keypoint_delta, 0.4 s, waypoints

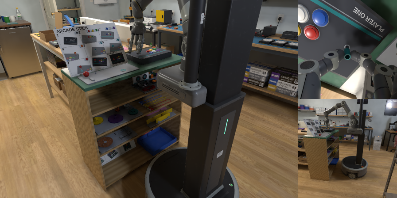R -73 361 1406, 0 100 0, -34 0 -94, 10, tips 0 -18 176, 30 104 172, 0 15 178, -30 104 172. Base. Camera 1335, -1 49 87, 100 2 0

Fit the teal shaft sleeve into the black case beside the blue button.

R500519500497500491503500509t500504499i500500500m500495498r500502499 B500500500
